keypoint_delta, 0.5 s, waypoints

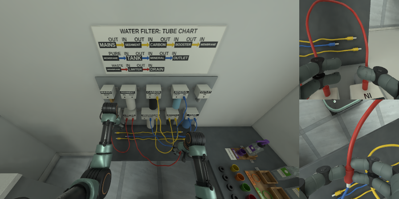R 196 701 259, -12 99 6, -92 -13 38, 6, tips 0 -13 130, 12 10 131, -12 11 132. L -243 624 415, -13 98 16, -98 -14 10, 22, tips 0 20 130, 12 -19 131, -12 -19 131. Base. Head 0 41. Camera 861, 0 66 75, 100 0 0

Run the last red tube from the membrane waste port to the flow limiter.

R499500500495499502506500498t500517488i500486492m500484491 L499500500505501500496500501t500500500i500500500m500500500 B490643499 E500501
